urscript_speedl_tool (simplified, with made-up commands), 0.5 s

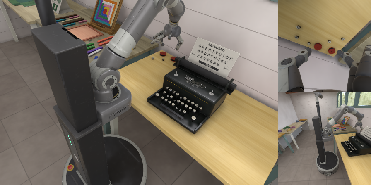R 249 624 1202, 5 97 23, -93 -4 36, 84, tips 0 -56 176, 30 123 158, 0 51 178, -30 125 156. Base. Camera 784, 3 67 74, 100 -5 0

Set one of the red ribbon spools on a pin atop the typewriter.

speedl(in_tool([-0.107, -0.063, 0.178, 0.01, -0.08, -0.07]), a=5)
rq_move(115)
set_thumb([0.000, 0.000, 0.000])
set_index([0.000, 0.000, 0.000])
set_middle([0.000, 0.000, 0.000])
set_ring([0.000, 0.000, 0.000])
set_base([0.000, 0.000, 0.000])
